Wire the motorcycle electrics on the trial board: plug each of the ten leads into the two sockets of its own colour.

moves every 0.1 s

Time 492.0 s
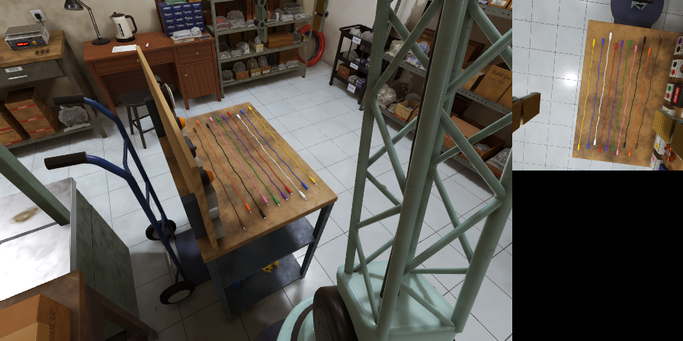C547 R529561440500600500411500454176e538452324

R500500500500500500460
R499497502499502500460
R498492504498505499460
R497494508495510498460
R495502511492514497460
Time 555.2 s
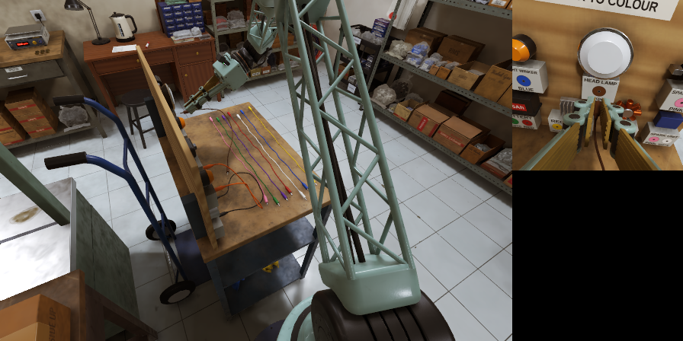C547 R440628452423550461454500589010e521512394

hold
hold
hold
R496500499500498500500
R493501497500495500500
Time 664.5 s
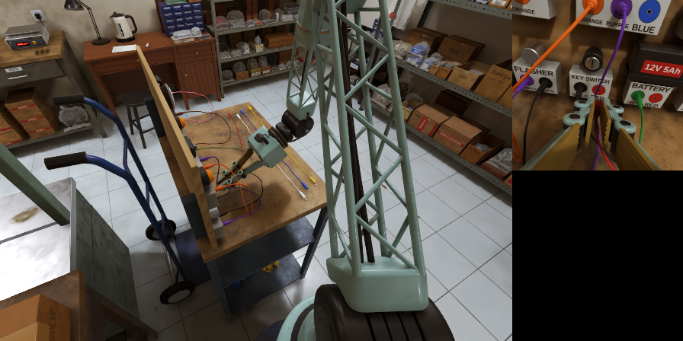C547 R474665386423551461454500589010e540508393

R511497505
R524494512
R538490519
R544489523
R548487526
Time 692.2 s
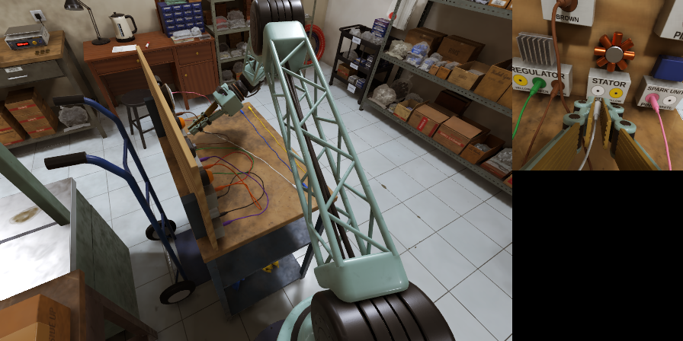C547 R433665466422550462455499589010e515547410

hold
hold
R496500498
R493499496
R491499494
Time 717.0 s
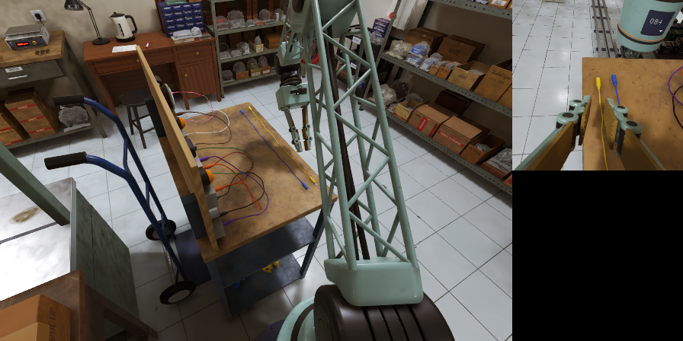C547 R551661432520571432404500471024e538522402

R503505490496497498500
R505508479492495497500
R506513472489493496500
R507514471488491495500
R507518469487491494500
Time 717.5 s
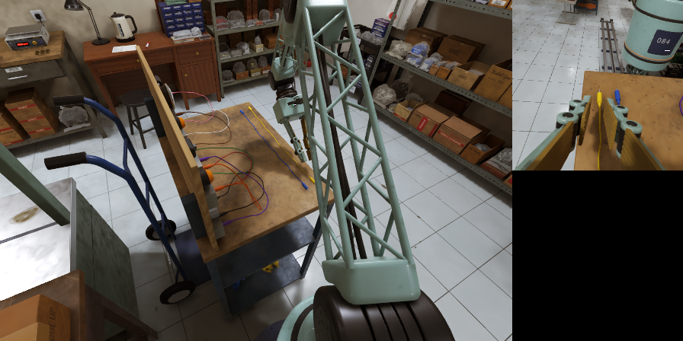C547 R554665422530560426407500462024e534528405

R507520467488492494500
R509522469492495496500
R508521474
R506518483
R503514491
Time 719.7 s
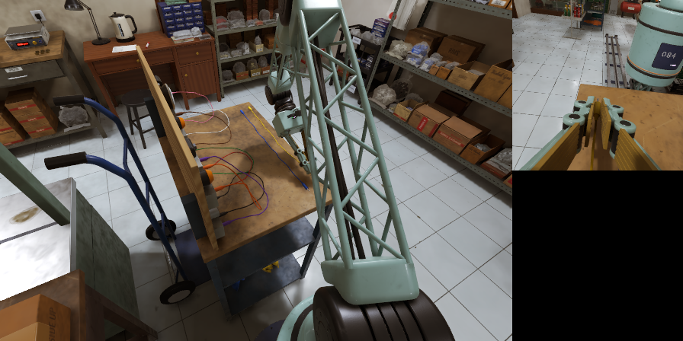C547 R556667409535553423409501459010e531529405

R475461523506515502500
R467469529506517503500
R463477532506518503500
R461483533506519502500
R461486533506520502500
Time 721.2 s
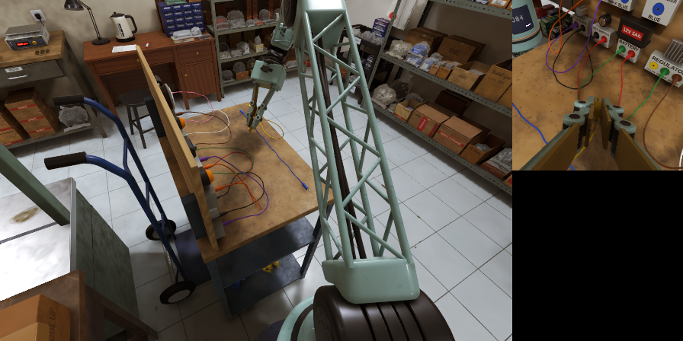C547 R497648454464568436414502551010e534530406

R453515490496521505500
R454514481496521506500
R455514478496520506500
R455515476496520506500
R454516475496519506500
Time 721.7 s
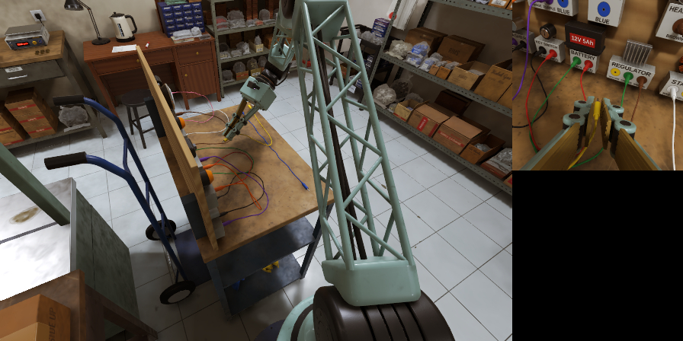C547 R473656443439559448436501577010e532525403

R455518474496517506500
R457518475496515506500
R462517479497513505500
R468514482498510503500
R477511487499505502500
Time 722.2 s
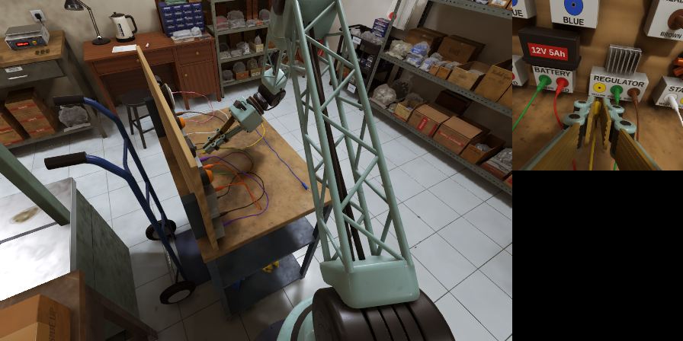C547 R454664432424551460454501589010e527523401

R484508491
R491504496
hold
R500500500
hold
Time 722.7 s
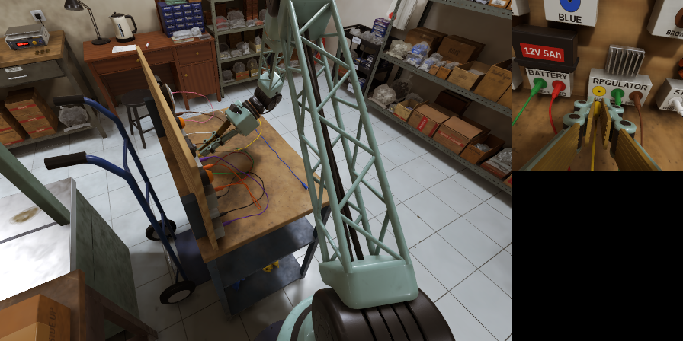C547 R450666431423550460454500589010e524523401

hold
R497499499
R493498497
R491499496
R491499496
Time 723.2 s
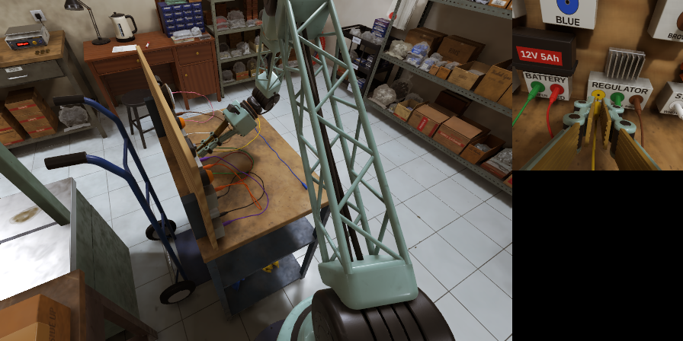C547 R448665430423550460454500589010e522523401

R493500496
R494500497
R495500497
R496500498
R496500498
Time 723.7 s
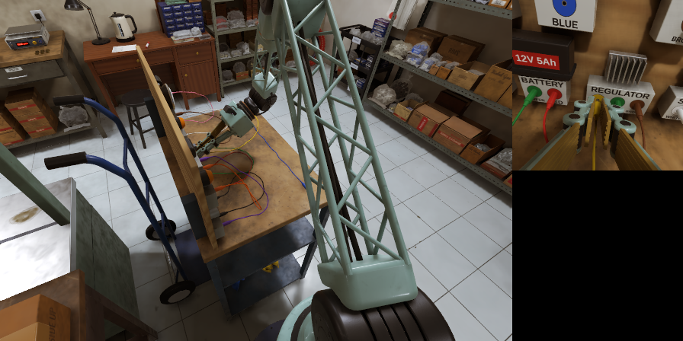C547 R445665428423551460454500589010e520522400

R497500498499500501500
hold
R498500499
hold
hold
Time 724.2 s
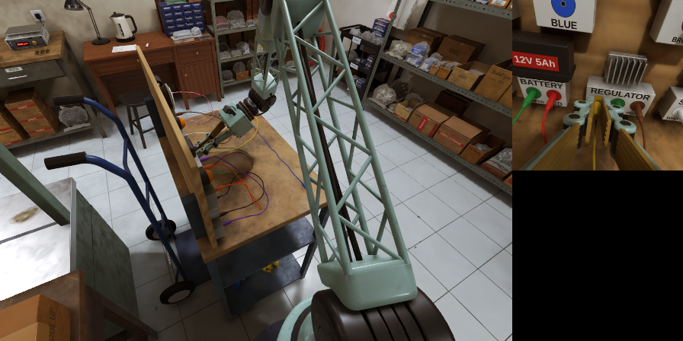C547 R444665428423550460454501589010e520523400

hold
R496500498
R493500496
R491501495
R491501495
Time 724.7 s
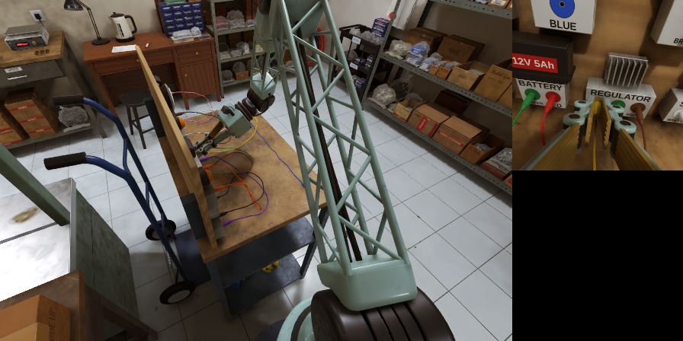C547 R443665427423550460455501589010e519522400

R492501496499500502500
hold
hold
R497500498500500500500
R499499499
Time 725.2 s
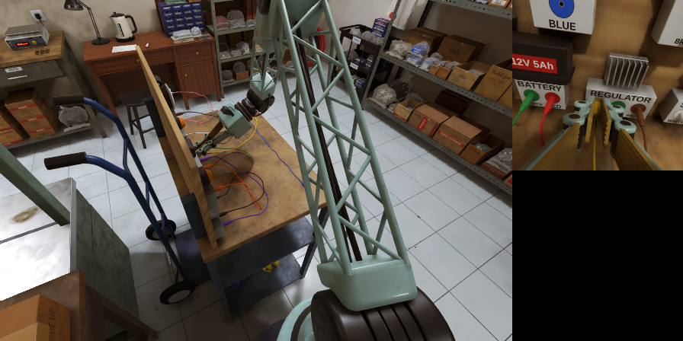C547 R443665427423550461455501589010e518522399

R500499500
R501500501
hold
hold
R501499500
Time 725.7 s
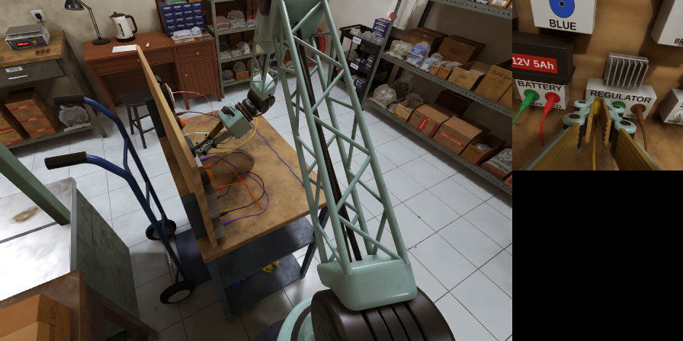C547 R443665427423550460455500589010e519523400

R501499500500500499513
hold
hold
hold
R501499501
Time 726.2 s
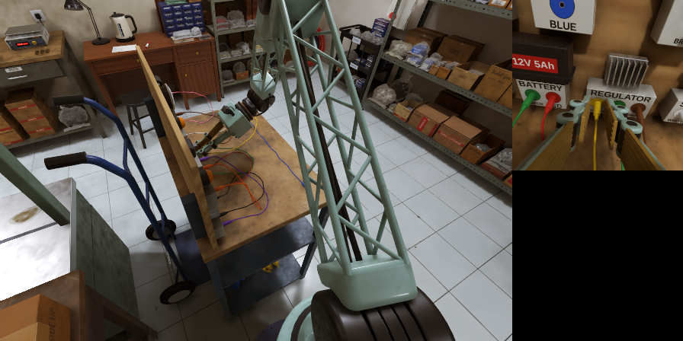C547 R443665427423550460455501589024e519522400

R510494505
R521487511500502500500
R533479516501507499500
R540474518501511498500
R544471519501515497500
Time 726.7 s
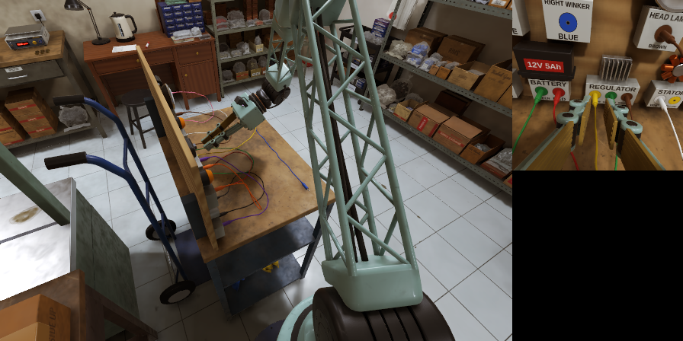C547 R458656434420552470465501594024e529515397

R546471520501517497500
R545472520501517496500
R545473521501518496500
R544475522500519496500
R543477522500519496500
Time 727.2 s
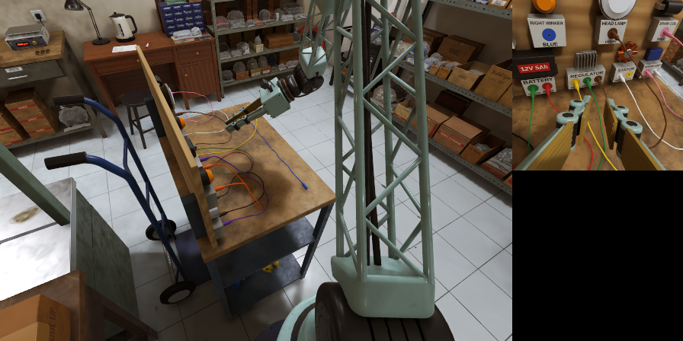C547 R481642445417556498498501600024e547496384

R541483526500519495500
R538490529500519495500
R533501534499519495500
R528509539499520496500
R523514542499520496500
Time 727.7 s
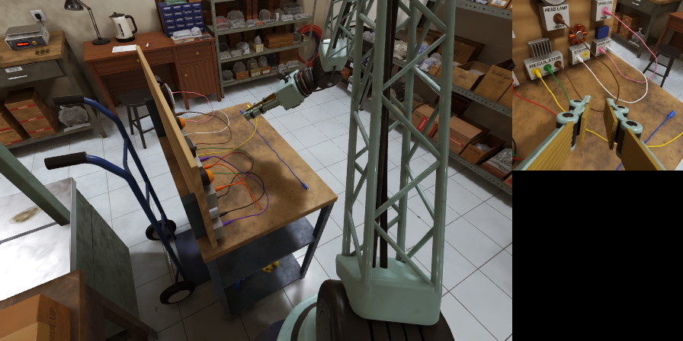C547 R499641462425562524531502595024e555489377

R521516544500520495500
R518518545500520495500
R517519547499521495500
R516521550499521495500
R515521551499521496500
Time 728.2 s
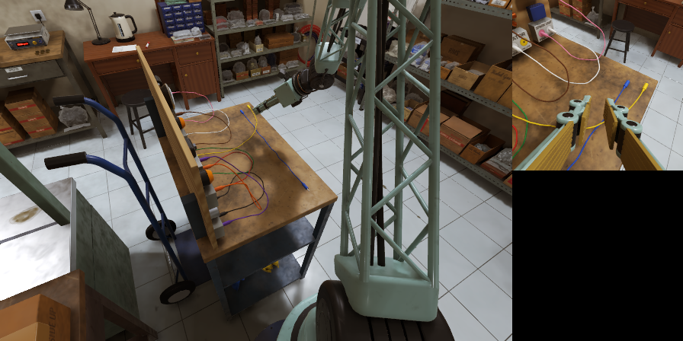C547 R509650486441568544561502579024e554494382

R513522552499520496500
R511521550499518496500
R504519545500515496500
R500518538501512497500
R495514528501508498500
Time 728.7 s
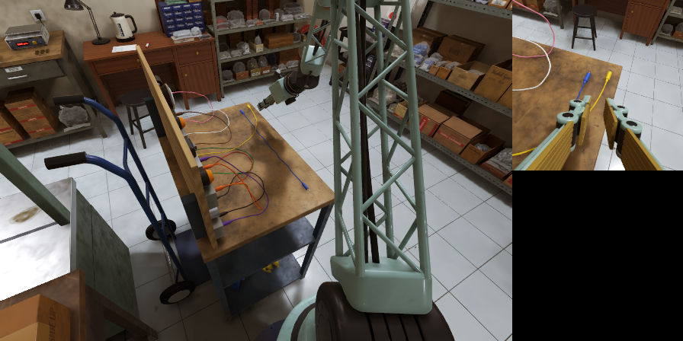C547 R513660508456571554578502562024e549504390

R492510518
R492504510
hold
hold
hold
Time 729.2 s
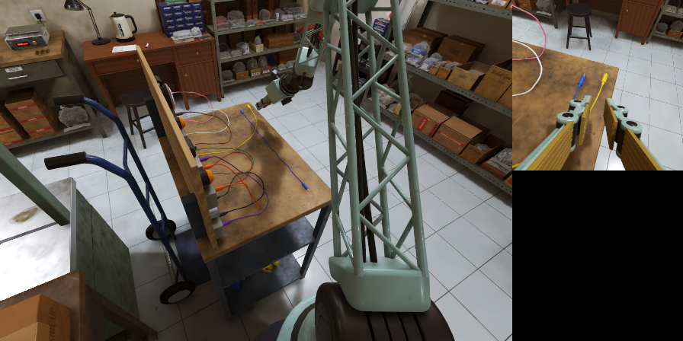C547 R511662511457571556580501560024e546507393

R494504508503502502500
R489506516506505504500
R485510521508507505500
R485509522510508505500
R485511523511508506500
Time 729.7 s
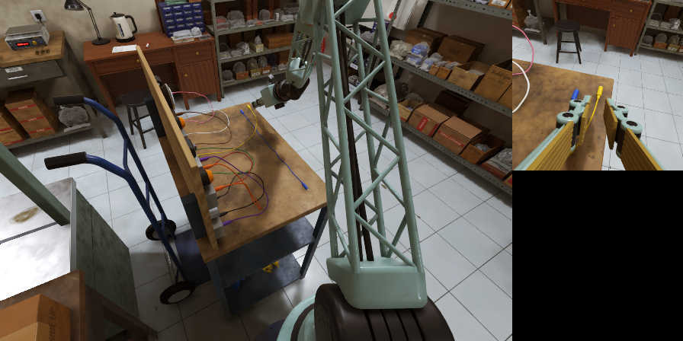C547 R505665520458562567585500553024e542514397

R485513525511509506500
R484515527510508505500
R482517528508506503500
R485520526506504502500
R487518520
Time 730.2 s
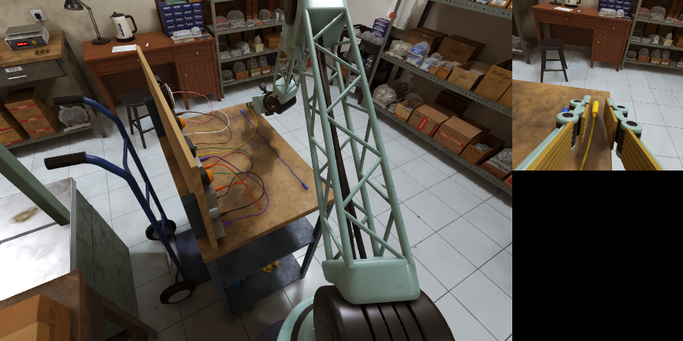C547 R497674533462550577590500544024e534529405

R491515513
R495512507
R499507503
hold
hold
R500502500499500500490
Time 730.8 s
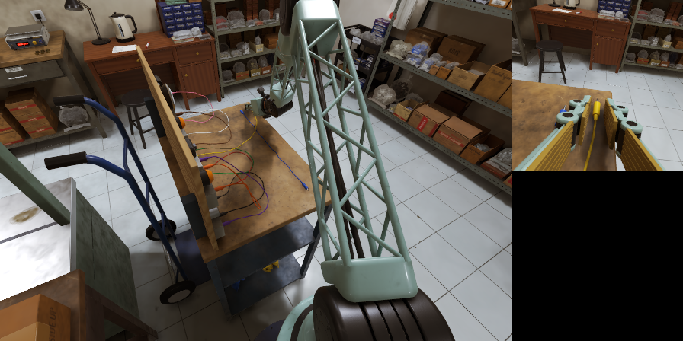C547 R495677535462549578590500544024e532535408

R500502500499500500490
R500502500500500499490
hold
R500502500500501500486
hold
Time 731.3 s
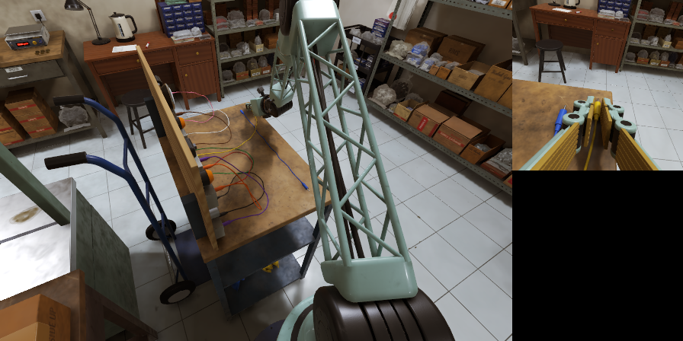C547 R495678535462549578590500544011e532535408

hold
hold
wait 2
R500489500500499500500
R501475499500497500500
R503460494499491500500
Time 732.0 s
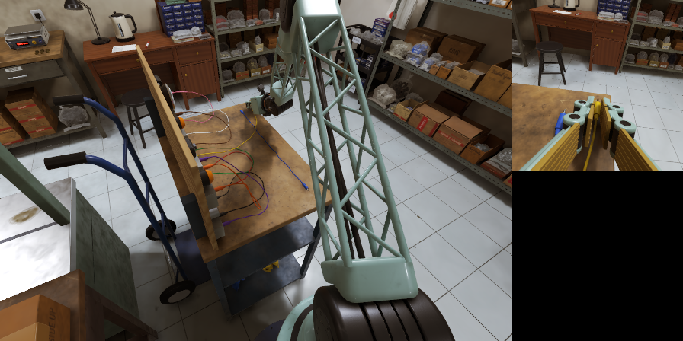C547 R496673535461549578590499545010e533532406

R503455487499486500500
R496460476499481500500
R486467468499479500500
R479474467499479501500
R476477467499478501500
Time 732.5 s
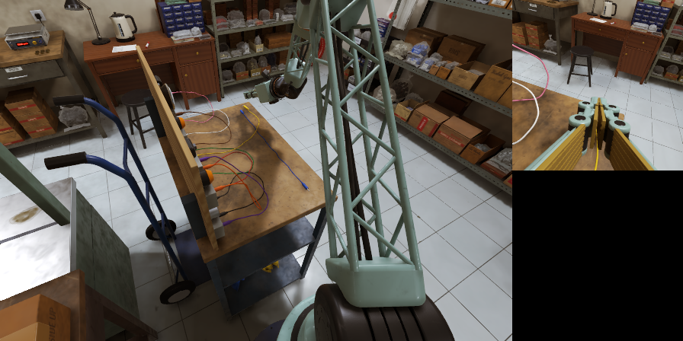C547 R492654523442550565574498567000e542517399

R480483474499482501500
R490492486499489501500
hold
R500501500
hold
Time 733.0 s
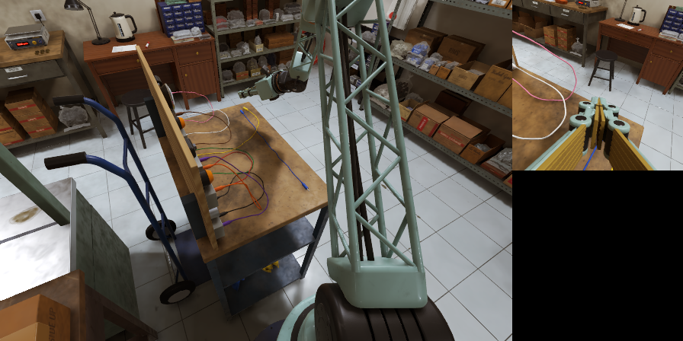C547 R487650517433550554563499578000e544515397

R500500500500500500524
R508504499499500498500
R520509498497500497500
R534514498494500494500
R543518497491500490500
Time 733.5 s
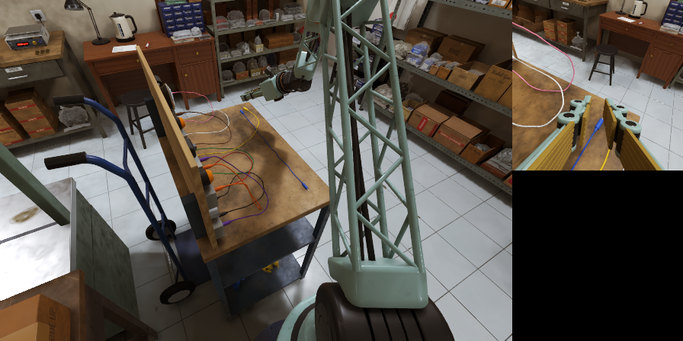C547 R494653516435555552562500578024e547515397

R544518496491500489500
R540516497492501489500
R531514498494501492500
R521509498496500494500
R512506499
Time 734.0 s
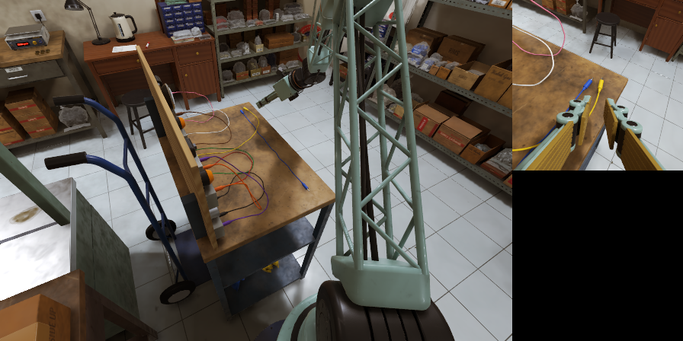C547 R511660515443569545563500578024e554515397

hold
hold
hold
R491503506502502503500
R481508513504504506500
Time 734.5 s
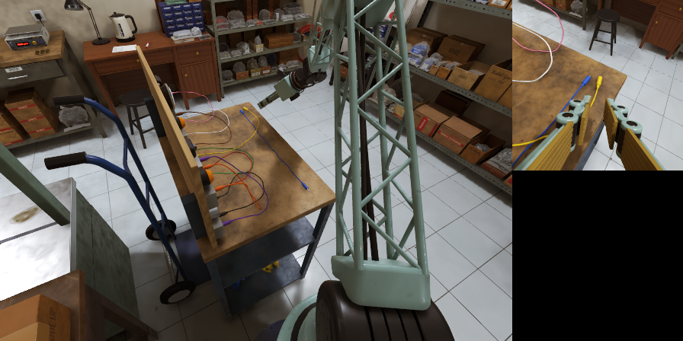C547 R512661515444569545563500578024e554516398

R474514519507505509500
R473515521510506510500
R473517522511506510500
R472521522509505509500
R474522521506504506500
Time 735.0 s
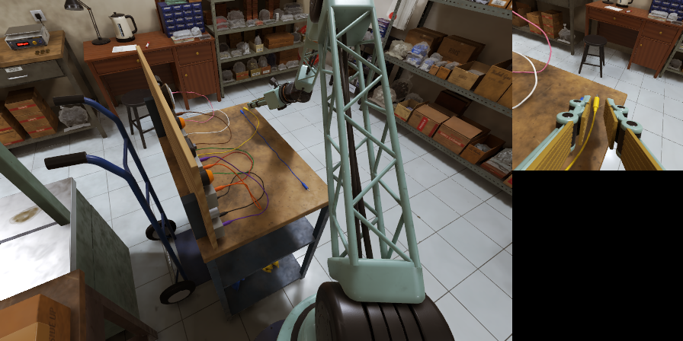C547 R499670526439554558569500572024e548530406

R479521518
R487516512
R494514506
R497507502
R499503500501500501500
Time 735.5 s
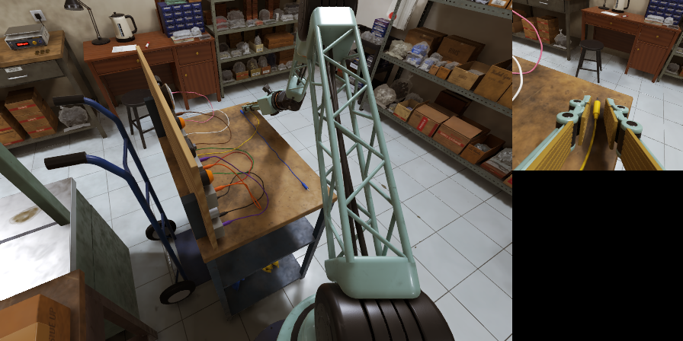C547 R492677531439551561570500571024e544539410

R499502500
R500502501500500500490
R499502500500500500490
R499502500500500500490
R500501500500500500485
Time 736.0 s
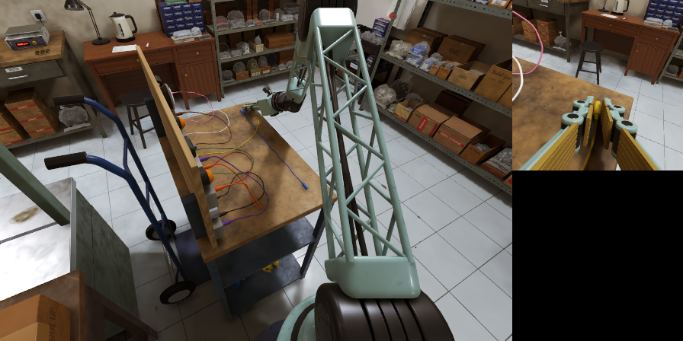C547 R492678531438549561571500571014e544540410

hold
hold
hold
hold
R501489501499499499500
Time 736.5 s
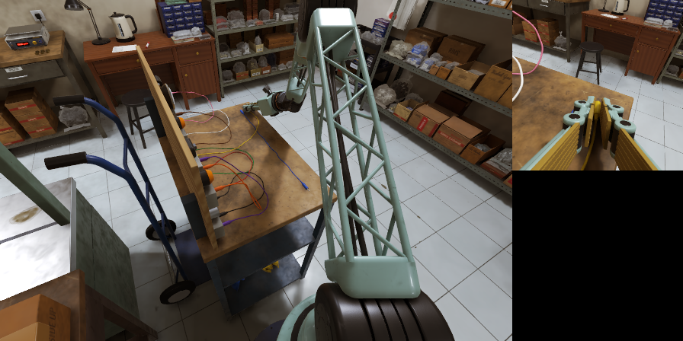C547 R492678531438550561570500571010e544540410

R502475500499498499500
R504459495499493500500
R504453489500488500500
R496456478500483500500
R485462468499481501500
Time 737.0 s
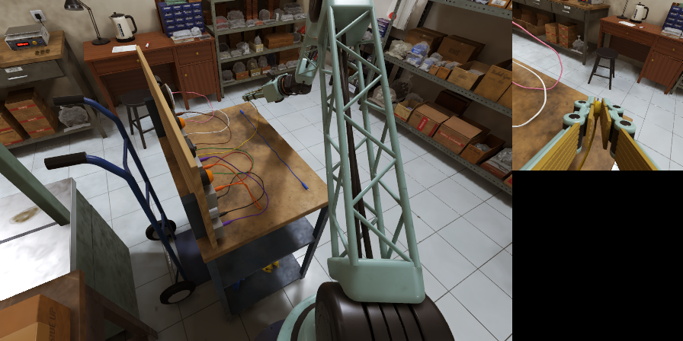C547 R492657525430551550557499582010e548528405

R476468463499480501500
R472470462499479501500
R470473464499478501500
R468476466499478501500
R466482469499478501500
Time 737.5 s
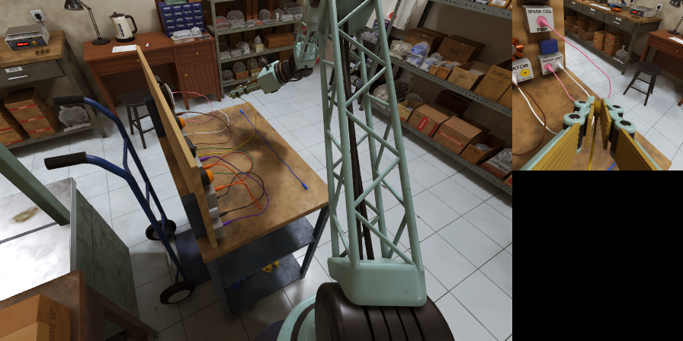C547 R477643507417551524527499596010e546520400

R463488470499479501500
R460499473499479502500
R456510476499479502500
R455520479499479502500
R455524479500479502500
